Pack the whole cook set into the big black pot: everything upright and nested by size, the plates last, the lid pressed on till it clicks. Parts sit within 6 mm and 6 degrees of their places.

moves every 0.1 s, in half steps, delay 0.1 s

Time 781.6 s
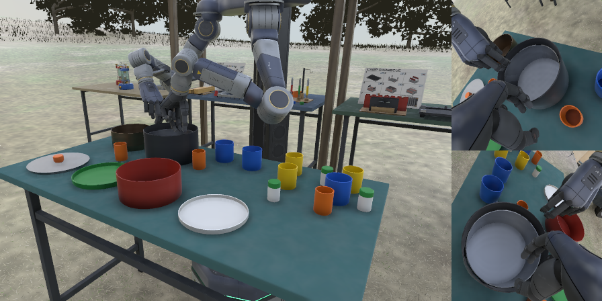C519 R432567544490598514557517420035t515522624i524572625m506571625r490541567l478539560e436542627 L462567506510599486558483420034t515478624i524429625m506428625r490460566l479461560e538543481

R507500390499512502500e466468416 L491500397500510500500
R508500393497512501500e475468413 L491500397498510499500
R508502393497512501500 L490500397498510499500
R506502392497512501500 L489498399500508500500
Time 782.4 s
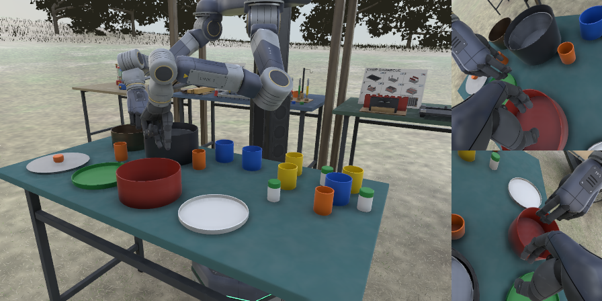C519 R435568495493598517543518412035t515522624i524572625m506571625r490541567l478539560e428526587 L457568459508599485545483412034t515478624i524429625m506428625r490460566l479461560e533528465

R501538437497508501500 L489514403500510500500e454456475
R499540468497506501500 L490526414497508501500e451464483
R497526490 L495534443497506501500
L499534472498506499500
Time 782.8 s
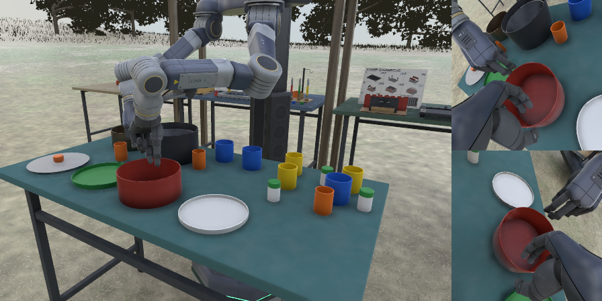C519 R436576482494598517538518409035t515522624i524572625m506571625r490541567l478539560e434521574 L454572439507599485539484410034t515478624i524429625m506428625r490460566l479461560e524519460

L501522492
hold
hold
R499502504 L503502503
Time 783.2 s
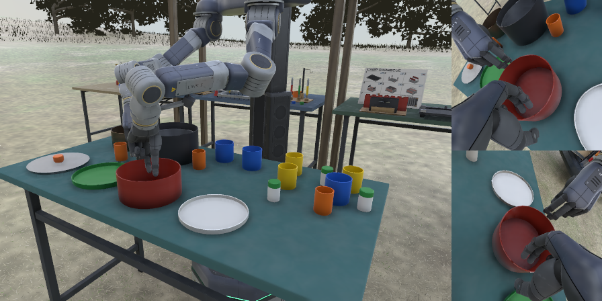C519 R435576482493598516538517409035t515522624i524572625m506571625r490541567l478539560e434522574 L454576436507599484537483409034t515478624i524429625m506428625r490460566l479461560e521518460

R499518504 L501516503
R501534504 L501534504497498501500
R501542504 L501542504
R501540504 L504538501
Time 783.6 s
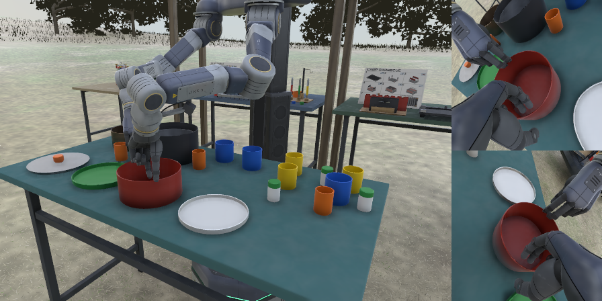C519 R435582482493598516538518409035t515522624i524572625m506571625r490541567l478539560e435523574 L454582436506598484538482409034t515478624i524429625m506428625r490460566l479461560e520519461

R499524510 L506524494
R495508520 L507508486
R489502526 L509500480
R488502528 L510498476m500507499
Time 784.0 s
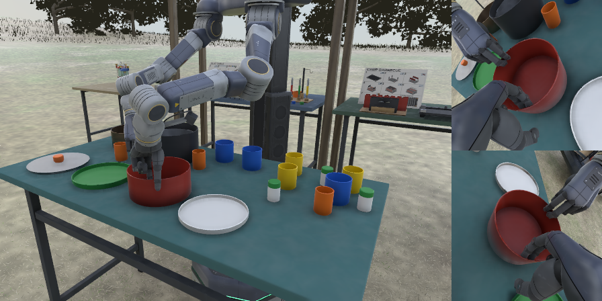C519 R435586484493599515538517409038t515522624i524573625m506577626r490541567l478539560e436525575 L455586435506599484538483409039t515478624i524427625m507421626r490460566l479461560e519521462

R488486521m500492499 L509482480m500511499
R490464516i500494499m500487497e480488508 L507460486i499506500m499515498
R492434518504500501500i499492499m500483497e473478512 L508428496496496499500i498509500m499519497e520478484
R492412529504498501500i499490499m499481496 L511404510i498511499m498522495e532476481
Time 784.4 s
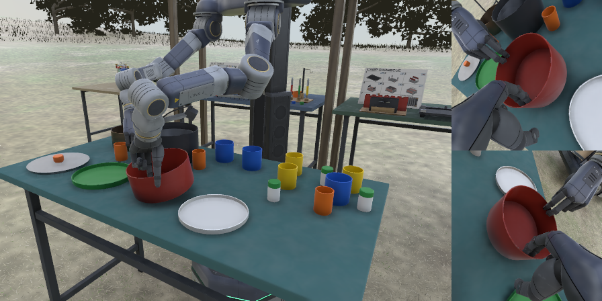C519 R434580486493599515538516409044t515522624i525578626m507583627r490541567l478539560e433525578 L456581434506599485538484409045t515478624i525420626m508416628r490460566l479461560e519519461

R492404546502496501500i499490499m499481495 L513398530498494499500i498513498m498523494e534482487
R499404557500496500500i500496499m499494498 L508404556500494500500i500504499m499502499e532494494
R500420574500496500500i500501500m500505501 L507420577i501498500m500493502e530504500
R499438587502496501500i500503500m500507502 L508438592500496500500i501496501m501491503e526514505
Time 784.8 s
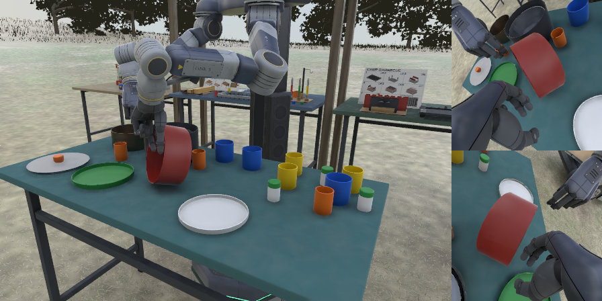C519 R433560496492599515540517410030t515522624i524568625m506565623r490541567l478539560e427522584 L457560441506598483541482411029t515478624i523432625m506436623r490460566l479461560e527516458

R500458597503496499500i500503501m500506502 L507458600501496498500e521522512
R500472604503496499500 L508474604501496498500e516528516
R500486608502496501500 L509486609502496501500m500499500e512532519
R500494610500496500500 L508494611502496501500e510532520
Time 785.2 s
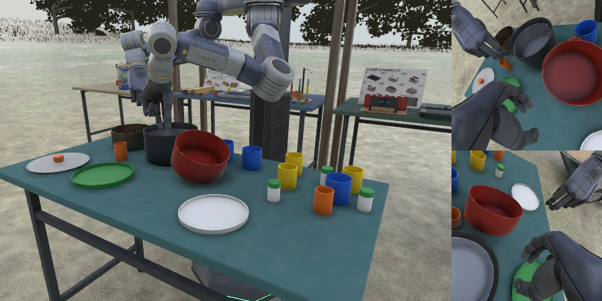C519 R432552517492599515543517411035t515522624i524572625m506572625r490541567l478539560e423526599 L459552463507598483543482412034t515478624i524428626m507429625r490460566l479461560e533521461

R500498610501494498500 L507498613500496500500e503530520
R502498609 L507500613500496500500
R502500609502496501500 L508500611503496499500
R500500608502496501500 L509500609503496499500
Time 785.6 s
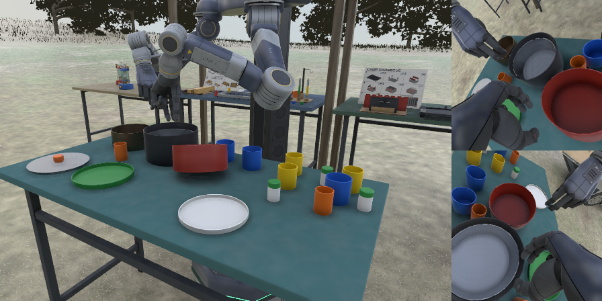C519 R432552540492599514546517413035t515522624i524572626m506572625r490541567l478539560e427534617 L460552487508598484546482413035t515478624i524428626m506428625r490460566l479461560e535528465

R501500606503496499500e531514581 L509500609500496500500
R500498602503496499500e519492591 L508500604500496500500
R502500585503496499500e513482583 L506500585502496501500
R502500562502496501500e510482563 L504500561
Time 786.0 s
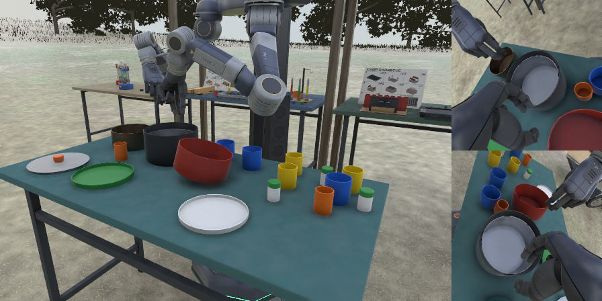C519 R432552562491599515548517414035t515522624i524572626m506572625r490541567l478539560e434537636 L462552510508598484549482414035t515478624i524428626m506428625r490460566l479461560e530533470

R501500532e503486535 L504500531500498500500
L503500510
hold
hold
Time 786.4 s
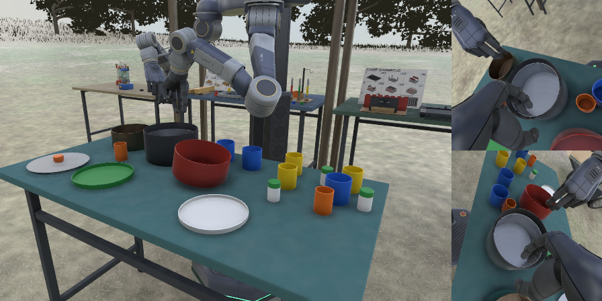C519 R432552568491598515549518415035t515522624i524572626m506572625r490541567l478539560e435535645 L462552516509598484550482415035t515478624i524428626m506428625r490460566l479461560e528535471

hold
L502498501
hold
hold
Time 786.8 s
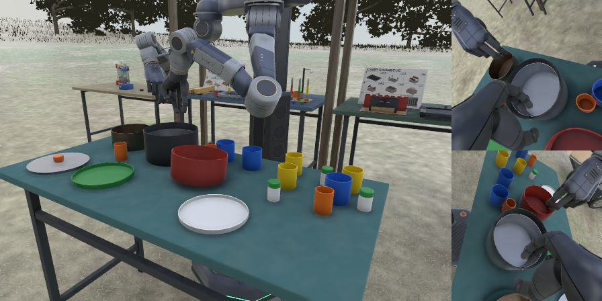C519 R432552568491598515549518415035t515522624i524572626m506572625r490541567l478539560e435535645 L462552516508598484550482415035t515478624i524428626m506428625r490460566l479461560e528535471

hold
hold
hold
hold
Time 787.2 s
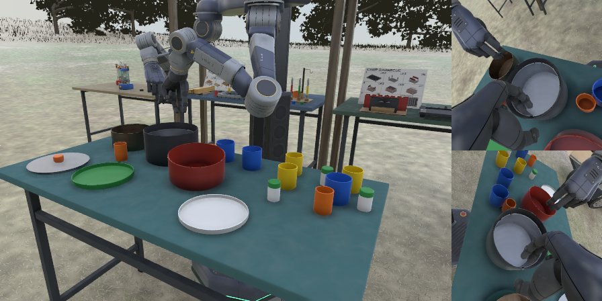C519 R432552568491598515549518415035t515522624i524572626m506572625r490541567l478539560e435535645 L462552516508598484550482415035t515478624i524428626m506428625r490460566l479461560e528535471

hold
hold
hold
hold
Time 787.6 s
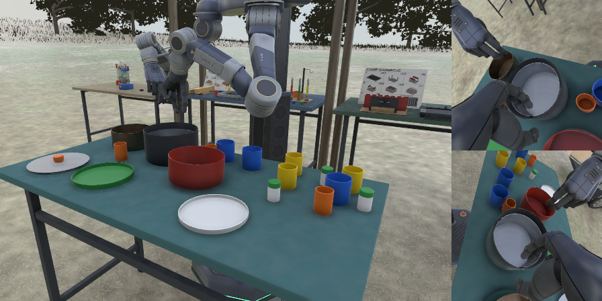C519 R432552568491598515549518415035t515522624i524572626m506572625r490541567l478539560e435535645 L462552516508598484550482415035t515478624i524428626m506428625r490460566l479461560e528535471

hold
hold
hold
hold
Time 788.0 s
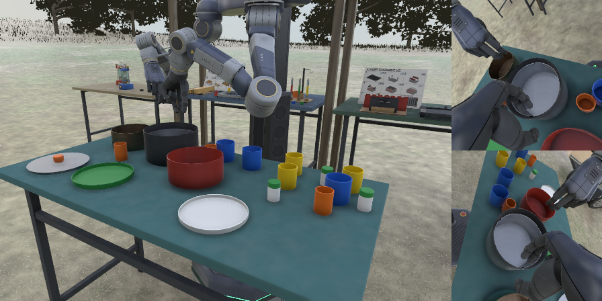C519 R432552568491598515549518415035t515522624i524572626m506572625r490541567l478539560e435535645 L462552516508598484550482415035t515478624i524428626m506428625r490460566l479461560e528535471

hold
hold
hold
hold
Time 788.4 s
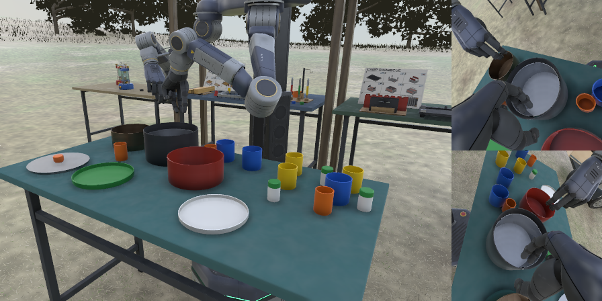C519 R432552568491598515549518415035t515522624i524572626m506572625r490541567l478539560e435535645 L462552516508598484550482415035t515478624i524428626m506428625r490460566l479461560e528535471

hold
hold
hold
hold
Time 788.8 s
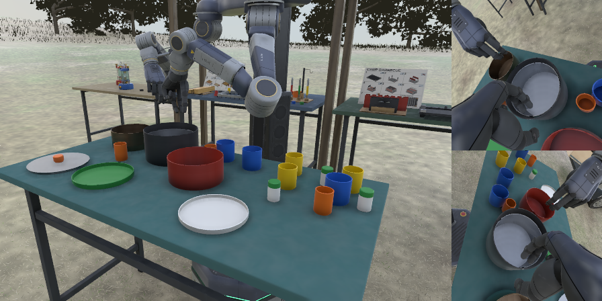C519 R432552568491598515549518415035t515522624i524572626m506572625r490541567l478539560e435535645 L462552516508598484550482415035t515478624i524428626m506428625r490460566l479461560e528535471

hold
hold
hold
hold
R517500483500504500500 L507500479500506500500
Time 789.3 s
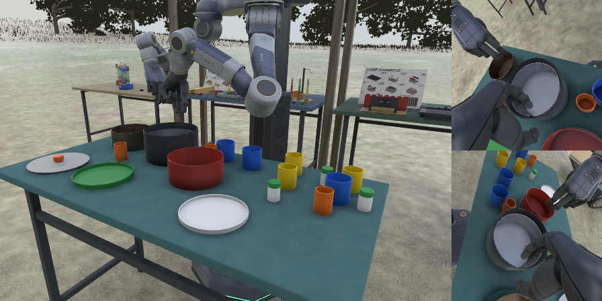C519 R432552568491598515549518415035t515522624i524572626m506572625r490541567l478539560e435535645 L462552516508598484550482415035t515478624i524428626m506428625r490460566l479461560e528535471

R535500461500510500500 L514500454500512500500
R553500440500514500500 L523502429500516500500e539486486
R562502426500518500500 L527504412500520500500e545478482
R566504419500520500500 L529508404500524500500e549462470
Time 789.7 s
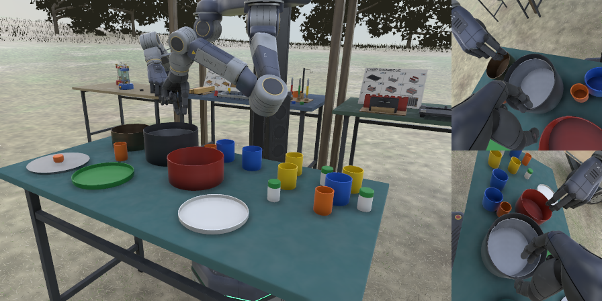C519 R438552560492598516544518412035t515522624i524572626m506572625r490541567l478539560e433536639 L464552507507598484543482411035t515478624i524428626m506428625r490460566l479461560e533533470

R569506418498520499500 L529512404500524500500e544460471
R568510420498520499500 L527516406500524500500e539458473
R566512421498520499500 L525522409500524500500e532456475
R565516423498520499500 L527534412500522500500e522470485
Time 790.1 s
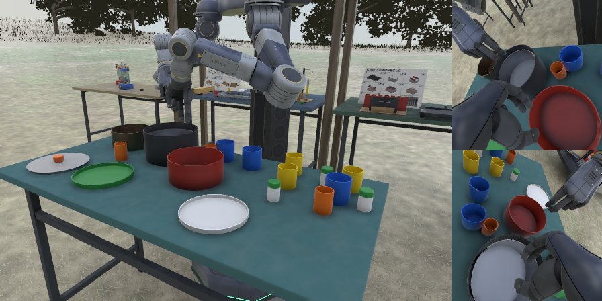C519 R453554542495598517530518406035t515522624i524572626m506572625r490541567l478539560e429536622 L470555486504599483527483405035t515478624i524428626m506428625r490460566l479461560e543525464

R564522425500520500500 L525544417500522500500e513486494
R562532426500520500500 L520558431498524499500
R559542429498520499500 L516568448498524499500
R553556440498520499500 L510562472498518499500
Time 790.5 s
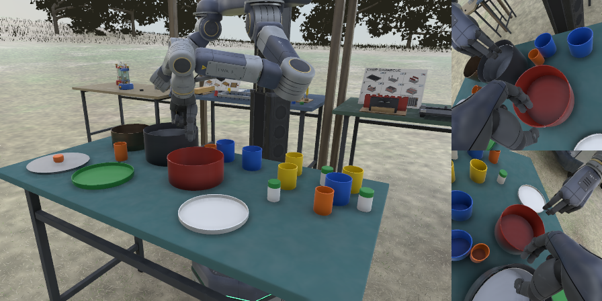C519 R467559525497598518516518403035t515522624i524572626m506572625r490541567l478539560e431536603 L475565467502599483510483402035t515478624i524428626m506428625r490460566l479461560e547521462

R542566451498520499500 L504548489498512499500
R525564471497516501500 L502526501
R512552489497512501500 L501506504499502502500
R503530499e506506506
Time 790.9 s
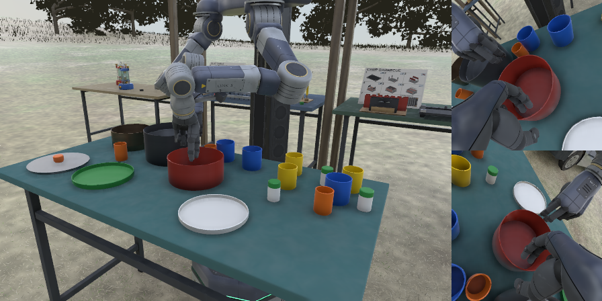C519 R476572513500598518503518402035t515522624i524572626m506572625r490541567l478539560e438539595 L477576463501599483500483401035t515478624i524428626m506428625r490460566l479461560e546523463

hold
hold
hold
R499518504 L499518502
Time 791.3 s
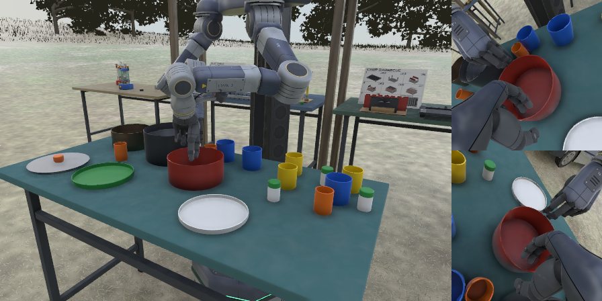C519 R477576513500598517500517402035t515522624i524572626m506572625r490541567l478539560e439540596 L477576463500599483500483401035t515478624i524428626m506428625r490460566l479461560e546523464

R498538506 L499536504
R498546506 L498544506499500497500
R499540504 L499540502e492506504
R500524511 L503524492e496500499
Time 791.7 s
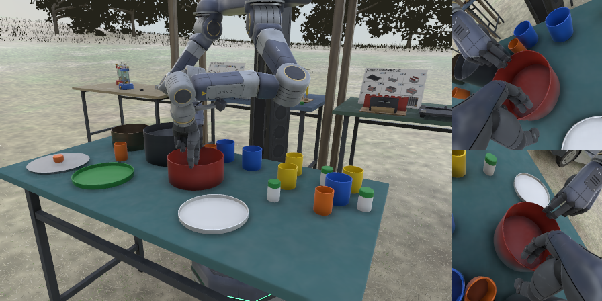C519 R476583513500598517500517402035t515522624i524572626m506572625r490541567l478539560e440543598 L476583463500598483500483402035t515478624i524428626m506428625r490460566l479461560e545526465

R502508520 L501506485e498496495
R502502526 L500500481e494494494
R500500525 L501498479
R502486520 L502484484
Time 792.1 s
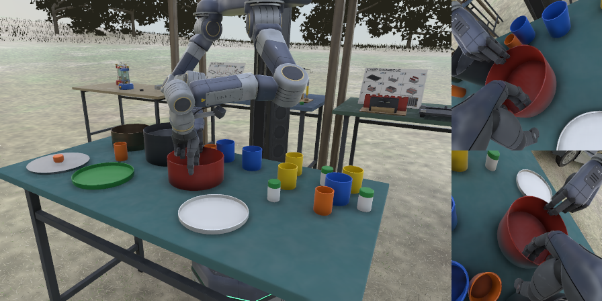C519 R476586516500599517500517401038t515522624i524574626m506575626r490541567l478539560e442545603 L476586460501599483500483401038t515478624i524425626m507425626r490460566l479461560e544525464

R502464513i500493499m500493499 L502462488i499507499m499506499
R503434510i499490498m500490498 L501432492i499511498m499510498
R503412510i499489498m500488497e471470467 L502408494i499512498m499512498
R499398515i499487498m500486497 L503394499497498501500i499514497m500513497e505454474
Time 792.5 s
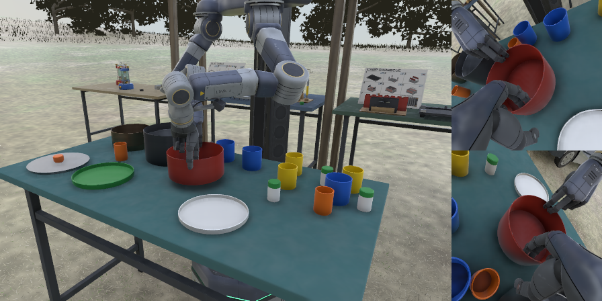C519 R476578517500599516500516401043t515522624i524579626m507580627r490541567l478539560e440544602 L476579459501599484499484401043t515478624i524420626m506420627r490460566l479461560e544523463

R492394523503496499500i499486498m499485496 L499392504497496501500i499515498m500514497e506434466
R484408541503494499500i499485498m499484496 L490406522498494499500i499515497m500514496e501430466
R473430560504494501500i499484498m499483496 L481426542496494499500i498516497m499515496e490440473
R458460583504494501500i498483497m499482495 L469456563496494499500i498517497m499516495e477472486
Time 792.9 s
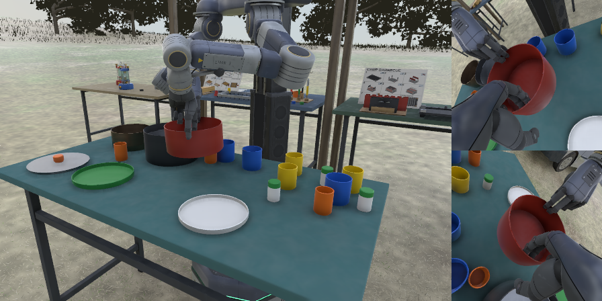C519 R474557520500599515501515401042t515522624i524578626m507579626r490541567l478539560e434537596 L475557462500599484501484401041t515478624i524422626m507422626r490460566l479461560e545511457

R448486600504494499500i498483497m499482495 L460482577497492501500i498518497e466498494
R445498610504492499500i498483497m499481495 L457496587497492501500i498519497m499517496e458508498
R445500610504492499500i498482496m499481494 L457498587496492499500i498519497m499517496e449508499
R445502610504494501500i498482496m499480494 L458498585496492499500i498520496m499518495e442508501
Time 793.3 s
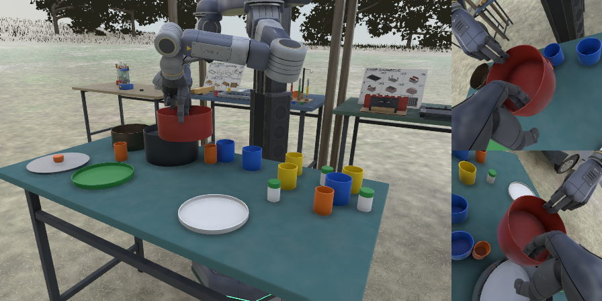C519 R463552537500599515505515401040t515522624i524576626m507577626r490541567l478539560e432539613 L467552481501599484505484401039t515478624i524424626m506424626r490460566l479461560e538509455

R445502610506494502500i498481496m499480494 L456500582496492501500i499520496e437506504
R445502610506492502500m499480494 L457500580496492501500i499520495m500518494e435516511
R446502606i499481495m499479493 L458500577496492501500i499521495
R454502590504496499500i499481495 L466500560m500519494
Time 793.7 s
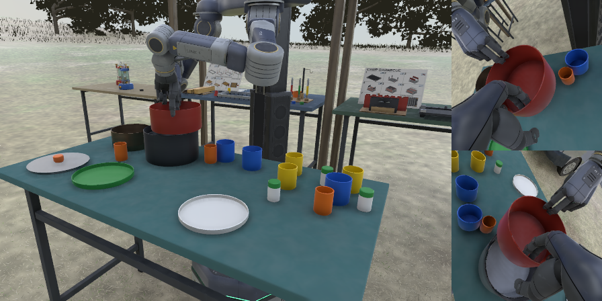C519 R451552558498599515510515402038t515522624i523575626m506575626r490541567l478539560e441543636 L457552502502599484509484402038t515478624i524425626m506425626r490460566l479461560e524512456

R467502569506496500500i499480495m499479492 L478500539496496501500i497522495m499519494
R482502545 L490502511
Rm499479492 Li497522494m498519493
Ri498481495 Li498522494m499519493
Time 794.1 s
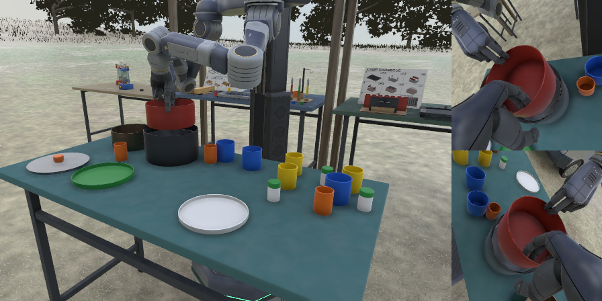C519 R444552570499599515513515402037t515522624i524573625m506573625r490541567l478539560e449543647 L451552515502599484511484402037t515478624i524426626m507426626r490460566l479461560e514513459

L503500480i498523494
Rm499479493 Lm500519493
Ri497480495 Lm499519493
R496508518 L501508479i497523493m499519493
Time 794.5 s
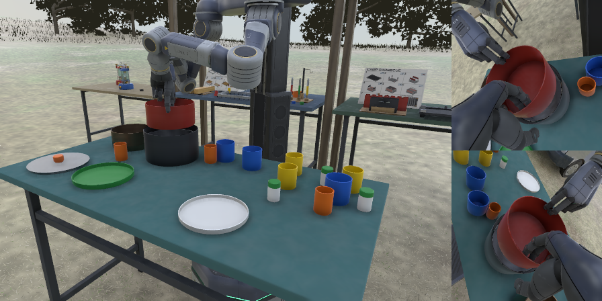C519 R444552569499599515513515402036t515522624i524573625m506573625r490541567l478539560e449543647 L451552515502599485511484402036t515478624i524427626m507427625r490460566l479461560e514513459

R495526515 L501528479
R495548515m500479492 L502548477
R497568516 L502566477m499519493e519522507
R497578516 L503578478i498523493e521524507
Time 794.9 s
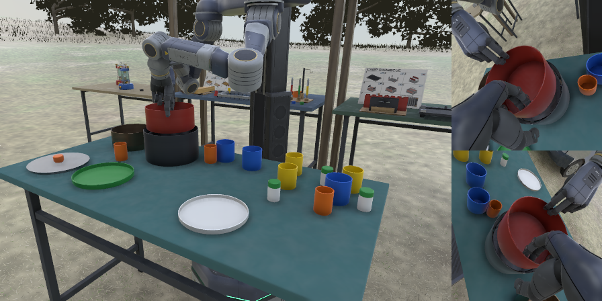C519 R444557569499599515513515402036t515522624i523572625m506573625r490541567l478539560e454545648 L451557515502599485511484402035t515478624i524427625m506428625r490460566l479461560e515516460

R496582518m499479492 L503582478m499519494e519528511
R495582520 L502580477e519528513
R495578520m499479493 L502576477i497522494e517526512
R495570520e496476537 L502568477m499517494e513522511
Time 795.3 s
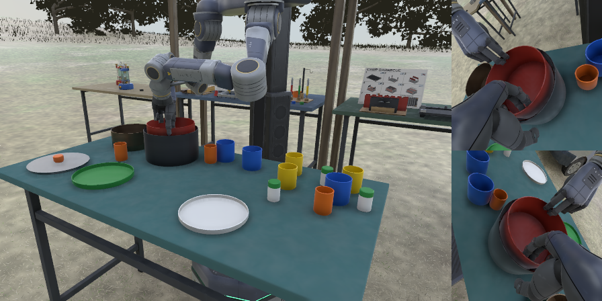C519 R444573569499599515513515402035t515522624i523572625m506572625r490541567l478539560e465546653 L451574515502599485512485402034t515478624i524429625m506429625r490460566l479461560e518522463

R495554520i499481495e481472536 L502552475e510514508
R494536517e486480523 L501532479m500516494e507506505
R495518509e493496502 L501514490i498520494e502502501
R497510501r500500501e493508489 L501508498m500514494e496500501
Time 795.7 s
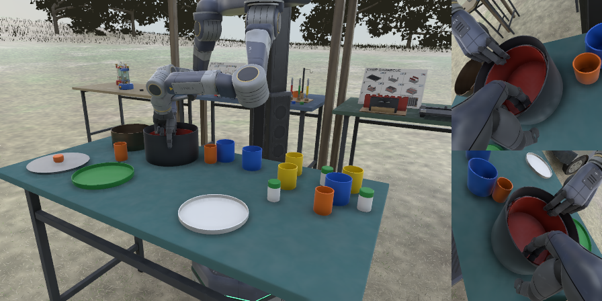C519 R444584568499599515513515402034t515522624i524570625m506570625r490541565l478539560e463542658 L451584515502599485512485402032t515478624i523430625m506431625r490460564l479461560e519526466

R498508493i498485496e495512483 L497504501496498499500m500512495r500500502
R498504493i498490497m499488494r500499501 L497502503i498513496m500508497r499500503
R498502499i499494498m500493496 Li499509497m500504499
Ri500499499m500497498 Li499505498m499500500
